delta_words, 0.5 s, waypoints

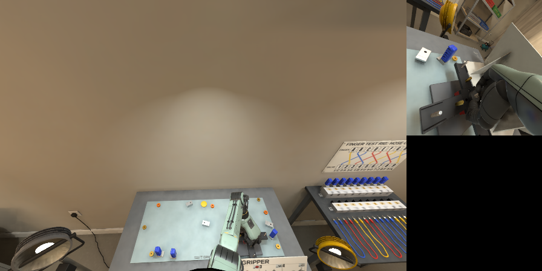R 260 983 334, -10 99 -9, 66 0 -75, 11, tips 22 35 129, 23 77 131, 8 53 91, -13 49 82. Base. Camera 1068, 0 60 80, 100 0 0

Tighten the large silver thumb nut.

R right 1 tipaway 0 open 7t501495500i500506500m500499499r500499499 B500500500
